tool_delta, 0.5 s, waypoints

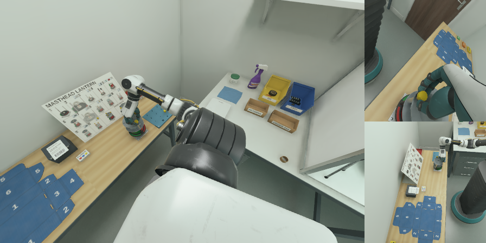R -272 576 420, 0 100 1, -52 1 -85, 14, tips 15 30 124, 25 59 126, 6 60 125, -10 43 56, -22 42 51. Base. Head -69 54. Camera 1553, 0 81 59, 100 0 0

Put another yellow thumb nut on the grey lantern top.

R500500505500500503486t500505499i499497499m500498499r500500500l501499501 B500500500 E500500
